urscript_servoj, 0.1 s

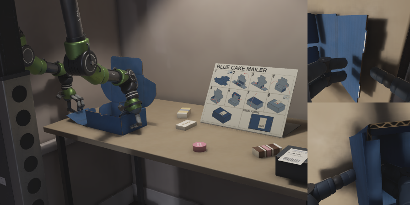R joints -11 -2 75 -25 -87 -73, 395 -171 800, -9 22 -97, 7 97 21, 4, tips 0 -11 127, 12 10 129, -12 10 129. L joints 14 3 70 -6 -72 -105, 444 243 809, -2 -57 -82, 4 82 -57, 34, tips 0 26 129, 12 -25 131, -12 -25 131. Torso joints 798. Base. Camera -941 -1448 1423, 74 62 -26, 62 -78 -7
servoj([-0.2004, -0.0265, 1.3127, -0.4409, -1.5174, -1.2742]) # right
rq_move(247) # right
set_thumb([0.000, -0.011, 0.127]) # right
set_index([0.012, 0.010, 0.129]) # right
set_middle([-0.012, 0.010, 0.129]) # right
servoj([0.2421, 0.0546, 1.2275, -0.0966, -1.2484, -1.8293]) # left
rq_move(186) # left
set_thumb([0.000, 0.026, 0.129]) # left
set_index([0.012, -0.025, 0.131]) # left
set_middle([-0.012, -0.025, 0.131]) # left
set_torso([0.798])
set_base([0.000, 0.000, 0.0000])

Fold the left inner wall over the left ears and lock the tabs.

servoj([-0.2009, -0.0252, 1.3074, -0.4401, -1.5139, -1.2725]) # right
rq_move(255) # right
set_thumb([0.000, 0.000, 0.121]) # right
set_index([0.012, 0.002, 0.126]) # right
set_middle([-0.012, 0.002, 0.126]) # right
servoj([0.1965, 0.0601, 1.1825, -0.1078, -1.2149, -1.7766]) # left
set_thumb([0.000, 0.025, 0.129]) # left
set_index([0.012, -0.026, 0.131]) # left
set_middle([-0.012, -0.026, 0.131]) # left
set_base([0.000, 0.000, 0.0003])
